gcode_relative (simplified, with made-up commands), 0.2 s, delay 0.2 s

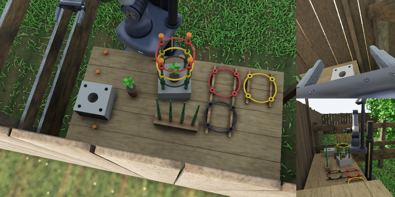R 321 -210 1065, 92 39 -7, 39 -92 0, 110. Base. Camera 700 617 2087, -23 -25 -94, -56 83 -8

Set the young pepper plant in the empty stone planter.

G91 G1 X0.0 Y-0.9 Z-0.3
M100 (base) -1.6 2.6 1.2
